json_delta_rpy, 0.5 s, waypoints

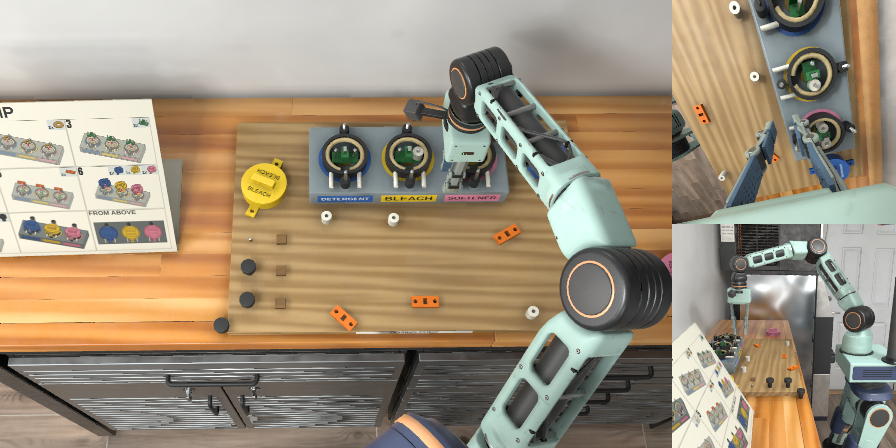R 545 -26 128, 0 0 -100, 100 0 0, 30. Base. Camera -56 188 1239, 42 -1 -91, -1 -100 1

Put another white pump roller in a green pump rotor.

{"arm": {"position": {"x": -161.0, "y": -101.2, "z": -37.4}, "rotation": {"roll": 0.1, "pitch": 0.3, "yaw": 0.0}}}
